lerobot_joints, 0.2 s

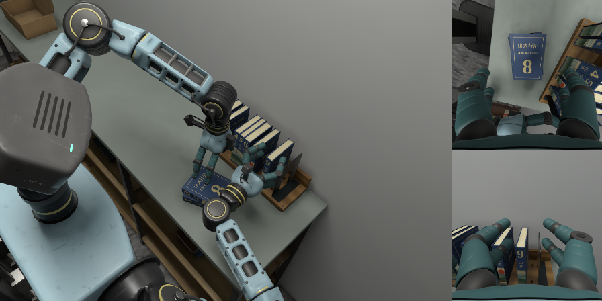R joints 42 40 -75 122 137 69 -2, 547 -78 1014, 99 11 7, 11 -99 0, 50, tips 19 -33 131, 19 33 131, -19 33 131, -19 -33 131. L joints 127 13 -124 97 -53 67 82, 441 28 988, 0 1 -100, 96 29 0, 112, tips 19 66 131, 19 -66 131, -19 -66 131, -19 66 131. Torso joints 675. Base. Camera 34 -370 1748, 47 41 -78, 72 -69 7
{"right_j1.pos": 42.1, "right_j2.pos": 39.6, "right_j3.pos": -74.6, "right_j4.pos": 121.6, "right_j5.pos": 137.4, "right_j6.pos": 69.3, "right_j7.pos": -2.1, "right_grip.pos": 45, "right_thumb_x.pos": 19.0, "right_thumb_y.pos": -33.0, "right_thumb_z.pos": 131.3, "right_index_x.pos": 18.6, "right_index_y.pos": 33.0, "right_index_z.pos": 130.6, "right_middle_x.pos": -18.6, "right_middle_y.pos": 33.4, "right_middle_z.pos": 131.0, "right_ring_x.pos": -18.6, "right_ring_y.pos": -32.8, "right_ring_z.pos": 130.6, "left_j1.pos": 127.5, "left_j2.pos": 13.2, "left_j3.pos": -124.1, "left_j4.pos": 97.0, "left_j5.pos": -53.3, "left_j6.pos": 66.8, "left_j7.pos": 81.7, "left_grip.pos": 100, "left_thumb_x.pos": 18.8, "left_thumb_y.pos": 66.1, "left_thumb_z.pos": 131.1, "left_index_x.pos": 18.6, "left_index_y.pos": -66.0, "left_index_z.pos": 131.1, "left_middle_x.pos": -18.6, "left_middle_y.pos": -65.7, "left_middle_z.pos": 130.8, "left_ring_x.pos": -18.6, "left_ring_y.pos": 65.6, "left_ring_z.pos": 131.3, "t1.pos": 674.7, "forward.pos": 0.0, "left.pos": 0.0, "turn_left.pos": 0.0}

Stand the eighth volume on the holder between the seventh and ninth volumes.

{"right_j1.pos": 43.7, "right_j2.pos": 51.6, "right_j3.pos": -70.6, "right_j4.pos": 128.0, "right_j5.pos": 142.1, "right_j6.pos": 63.7, "right_j7.pos": 0.2, "right_grip.pos": 45, "right_thumb_x.pos": 19.0, "right_thumb_y.pos": -33.0, "right_thumb_z.pos": 131.3, "right_index_x.pos": 18.6, "right_index_y.pos": 33.8, "right_index_z.pos": 130.6, "right_middle_x.pos": -18.6, "right_middle_y.pos": 33.3, "right_middle_z.pos": 131.0, "right_ring_x.pos": -18.6, "right_ring_y.pos": -33.4, "right_ring_z.pos": 130.5, "left_j1.pos": 123.2, "left_j2.pos": 11.1, "left_j3.pos": -128.0, "left_j4.pos": 98.2, "left_j5.pos": -57.2, "left_j6.pos": 59.9, "left_j7.pos": 83.7, "left_grip.pos": 100, "left_thumb_x.pos": 18.8, "left_thumb_y.pos": 65.5, "left_thumb_z.pos": 130.8, "left_index_x.pos": 18.6, "left_index_y.pos": -66.0, "left_index_z.pos": 131.2, "left_middle_x.pos": -18.6, "left_middle_y.pos": -65.2, "left_middle_z.pos": 131.5, "left_ring_x.pos": -18.6, "left_ring_y.pos": 65.9, "left_ring_z.pos": 131.1, "t1.pos": 674.9, "forward.pos": -0.2, "left.pos": 0.2, "turn_left.pos": 0.0}
